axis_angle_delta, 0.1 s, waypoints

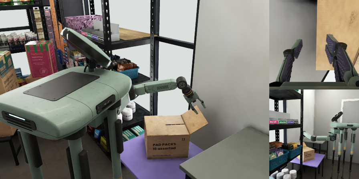R 824 -377 884, 29 -50 -82, -41 71 -58, 56. Base. Camera -600 -632 1641, 81 44 -40, 47 -88 -2

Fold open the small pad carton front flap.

position: -4.5 2.1 -1.0; rotation: 0.79 0.60 -0.07 7.5
base: 0.0 -0.1 0.0
